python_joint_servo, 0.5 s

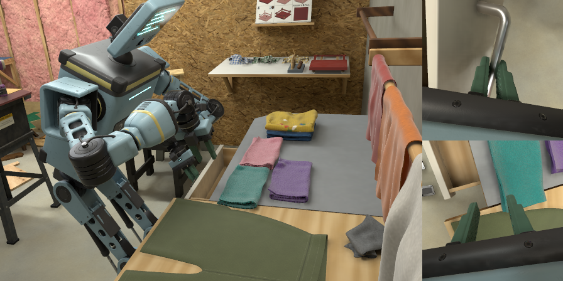R joints 104 52 -68 123 82 -85 -23, 469 -171 982, 25 26 -93, 97 1 26, 40. L joints 76 29 -104 135 8 -98 16, 325 74 754, 55 -9 -83, -83 -4 -55, 12. Torso joints 407. Base. Camera 895 -1268 1512, -32 87 -38, 94 32 -7
right.servo_j([1.811, 0.900, -1.180, 2.154, 1.423, -1.488, -0.398])
right.gripper.move(0.040)
left.servo_j([1.327, 0.514, -1.813, 2.349, 0.136, -1.703, 0.281])
left.gripper.move(0.012)
torso.move(0.407)
base.move(0.000, 0.000, 0.000)

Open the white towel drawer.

left.servo_j([1.317, 0.507, -1.822, 2.365, 0.171, -1.713, 0.291])
left.gripper.move(0.006)
